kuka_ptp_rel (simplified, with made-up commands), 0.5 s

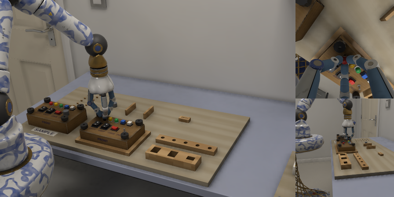R joints -28 31 -52 120 34 46 30, 430 -98 91, -2 0 -100, 26 -97 -1, 9, tips 0 -13 146, 11 6 146, -10 5 146. Torso joints 534. Base. Camera -598 -894 766, 77 46 -44, 48 -87 -7

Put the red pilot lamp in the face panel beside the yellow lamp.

PTP_REL {A1 0.75, A2 0.72, A3 0.94, A4 0.26, A5 0.92, A6 -0.90, A7 -0.71}
GRIP(0.0)
SET_thumb({thumb_x 0.0, thumb_y -6.8, thumb_z 4.0})
SET_index({index_x 8.5, index_y 5.7, index_z 5.4})
SET_middle({middle_x -9.1, middle_y 5.8, middle_z 5.7})
